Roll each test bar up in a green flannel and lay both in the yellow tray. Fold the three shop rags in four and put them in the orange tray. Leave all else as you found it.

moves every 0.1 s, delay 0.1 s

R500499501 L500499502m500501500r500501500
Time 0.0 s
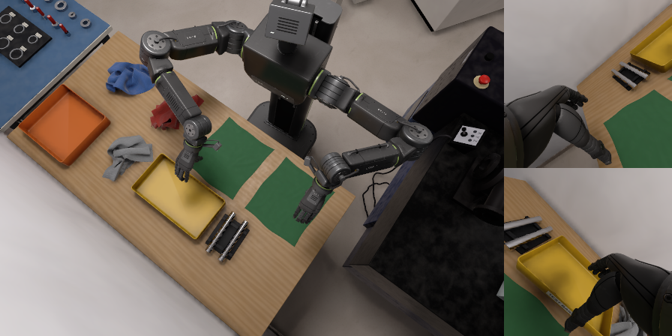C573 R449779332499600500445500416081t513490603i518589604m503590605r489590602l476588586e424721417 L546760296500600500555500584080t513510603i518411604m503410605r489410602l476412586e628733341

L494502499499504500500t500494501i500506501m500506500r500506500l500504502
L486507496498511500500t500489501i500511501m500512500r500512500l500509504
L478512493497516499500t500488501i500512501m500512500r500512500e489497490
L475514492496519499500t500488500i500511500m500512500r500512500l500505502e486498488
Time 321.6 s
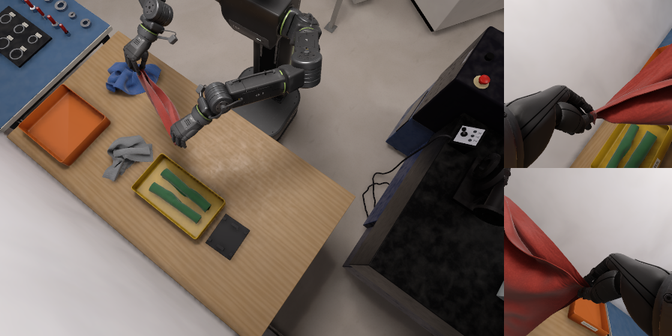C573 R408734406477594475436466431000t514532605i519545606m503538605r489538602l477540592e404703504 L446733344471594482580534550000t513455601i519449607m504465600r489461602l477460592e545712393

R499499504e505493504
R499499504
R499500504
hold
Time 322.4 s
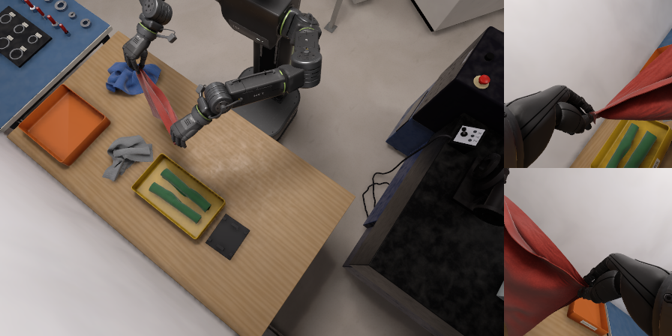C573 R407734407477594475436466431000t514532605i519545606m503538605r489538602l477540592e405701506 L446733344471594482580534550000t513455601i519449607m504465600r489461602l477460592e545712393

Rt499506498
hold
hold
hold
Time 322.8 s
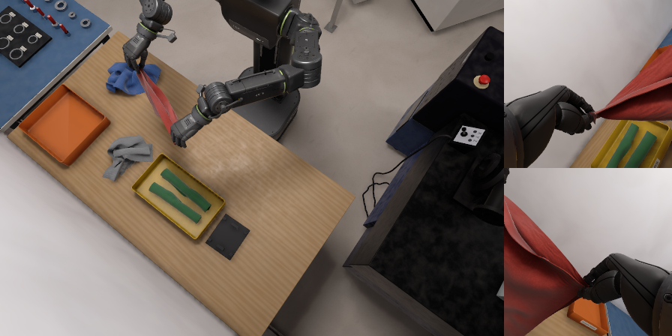C573 R407734407477594475436466431000t514532605i519545606m503538605r489538602l477540592e405701506 L446733344471594482580534550000t513455601i519449607m504465600r489461602l477460592e545712393

hold
hold
hold
hold
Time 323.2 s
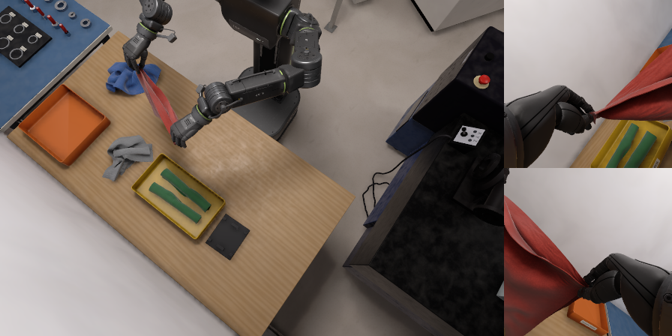C573 R407734407477594475436466431000t514532605i519545606m503538605r489538602l477540592e405701506 L446733344471594482580534550000t513455601i519449607m504465600r489461602l477460592e545712393

hold
hold
R500499502m500499500
hold
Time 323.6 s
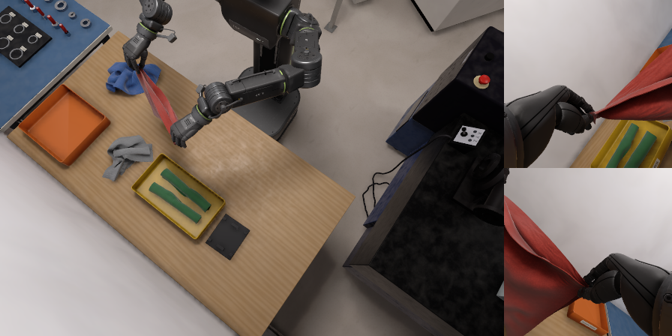C573 R407734407477594475436466431000t514532605i519545606m503538605r489538602l477540592e405701506 L446733344471594482580534550000t513455601i519449607m504465600r489461602l477460592e545712393

hold
R499499503t499505498
hold
R499500504t499505499
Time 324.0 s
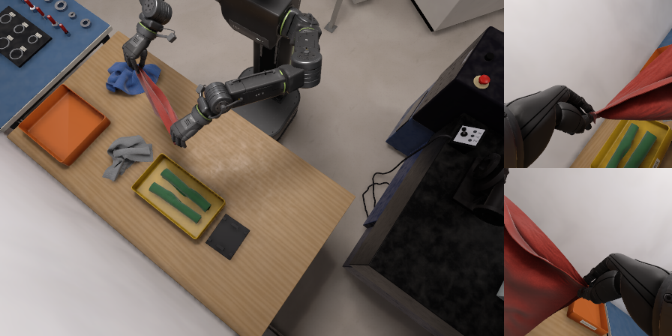C573 R407734407477594475436466431000t514532605i519545606m503538606r489538602l477540592e405701507 L446733344471594482580534550000t513455601i519449607m504465600r489461602l477460592e545712393

R499500504
R499499504i499494498
hold
hold
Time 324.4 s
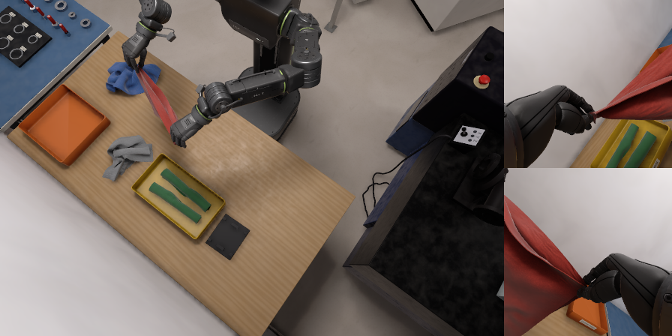C573 R406734408477594475436466431000t515532606i519546607m503538606r489538602l477540592e405701507 L446733344471594482580534550000t513455601i519449607m504465600r489461602l477460592e545712393

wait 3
R500500502
R500500501500499499500t498512495i498489496m501497498 L503497503499501501500
R501501498500497496500t500525489i497483493m501494496 L507491508499505502500
R502502495500494492500t503536479i496476488m501491494 L512485514499510503500
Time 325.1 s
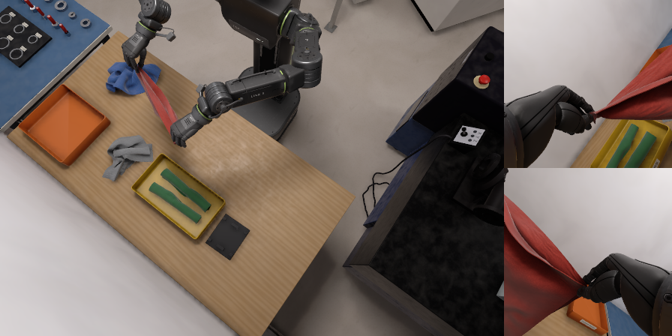C573 R406734408479594475436467431000t515534605i519546607m503537605r489538602l477540592e404702508 L447733345470594482581535548000t513455601i519449607m504465600r489461602l477460592e547712393

R504502493500492489500t504539475i496474486m502490493 L515480520500514504500
R505502491499490487500 L516477524500516505500
R506502490499489485500m501492495 L517475528500518506500
R507502489499488484500 L517474530499520506500
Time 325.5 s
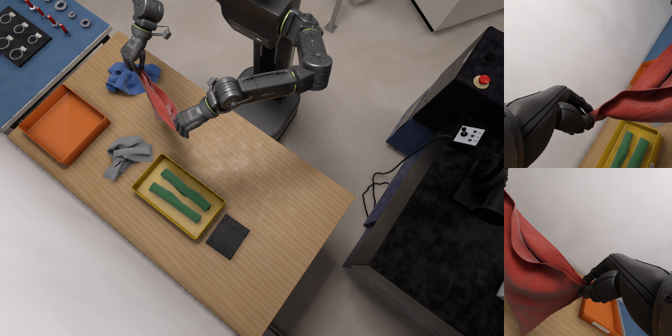C573 R408735404496596473440476424000t515535605i519546607m504534603r489538602l477540592e402705507 L451725352462592488586540533000t513455601i519449607m504466600r489461602l477460592e555714392

R508501488499487483500i496473486 L517474531499522507500
R509500488499487482500 L517474531500523507500
R510499488499487482500 L517474530500523507500e510510496
R511498489499487482500 L516475530500523507500
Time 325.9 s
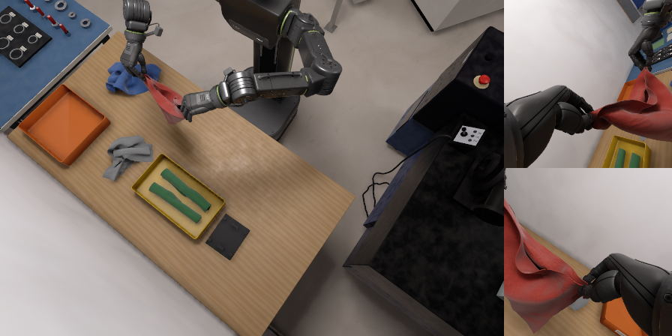C573 R412735400520595474449488415000t515535605i519546607m504534603r489538602l477540592e399710505 L457717363453588498588547510000t513455601i519449607m504466600r489461602l477460592e561718390

R511497490498487483500 L514476529500522507500
R511497491499488483500 L513479527500521507500
R510497492499489484500 L512481525500520506500
R510498493499490486500 L511483522500518505500
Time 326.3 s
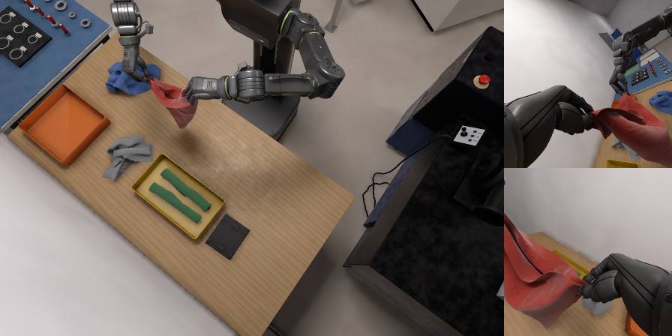C573 R416735397540589478459495409000t515535605i519546607m504534603r489538602l477540592e397714502 L460710371448585508584553490000t513455601i519450607m504466600r489461602l477460592e562720389

R509498494499491488500 L509485520500516505500
R507497496499493491500 L506488516500512504500
R505498498 L504493510
L502497505500503501500
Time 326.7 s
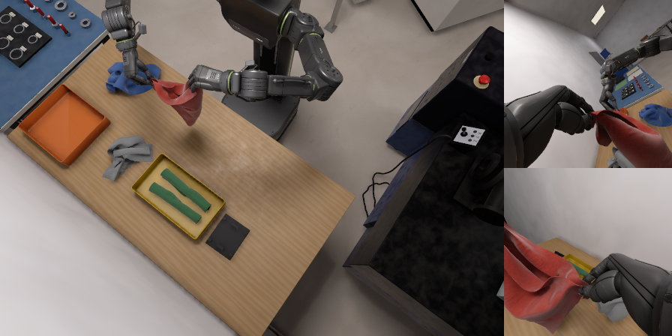C573 R419734394554582482468500405000t515535605i519546607m504534603r489538602l477540592e396719497 L463705378445582517578557476000t513455601i519450607m504466600r489461602l477460592e561723388

hold
L501499501500501500500
L501499501
hold
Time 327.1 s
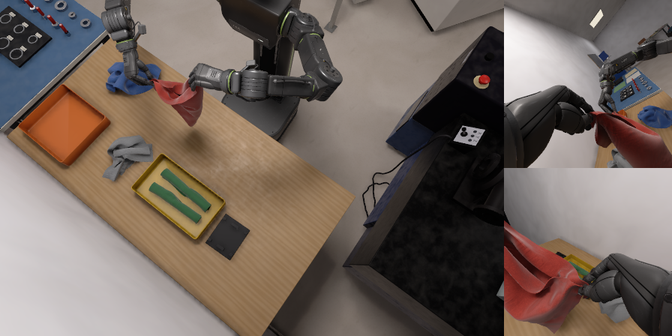C573 R420734394554582482468500405000t515535605i519546607m504534603r489538602l477540592e396719497 L463705378446582518578557475000t513455601i519450607m504466600r489461602l477460592e560723388

hold
Rt503536477i496474487m501494496
Rt501524487i497484493m500503500r499507501l498506501
Rt499499497i499503498m499517502r499516501l497516501
